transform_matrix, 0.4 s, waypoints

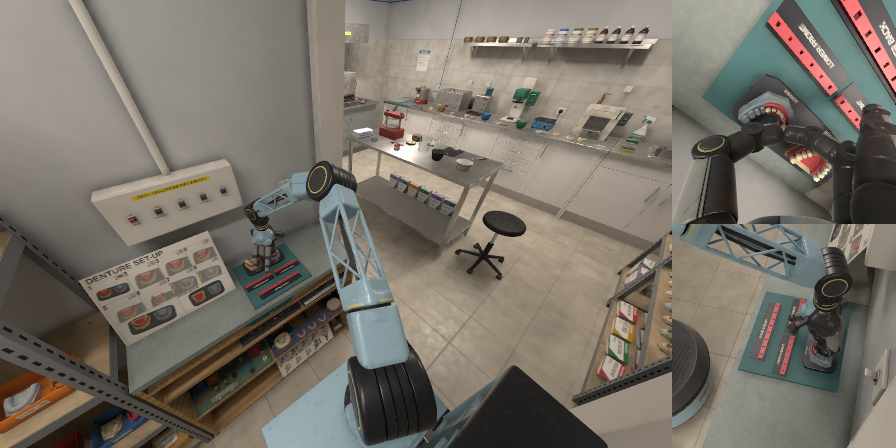R 857 -16 63, 0 0 -100, -72 69 0, 0, tips 0 -12 157, 30 108 170, 0 9 159, -30 98 175. Camera 10 155 914, 63 -44 -64, -57 -82 0
matrix: -0.691 -0.722 -0.002 0.857 -0.722 0.691 -0.003 -0.016 0.003 -0.001 -1.000 0.063; gripper: 0.000; thumb: 0.000 -0.012 0.157; index: 0.030 0.108 0.170; middle: 0.000 0.009 0.159; ring: -0.030 0.098 0.175

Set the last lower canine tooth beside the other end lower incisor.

matrix: -0.691 -0.723 -0.001 0.857 -0.723 0.691 -0.003 -0.016 0.003 -0.001 -1.000 0.055; thumb: 0.000 -0.006 0.153; middle: 0.000 -0.002 0.154; ring: -0.030 0.098 0.176
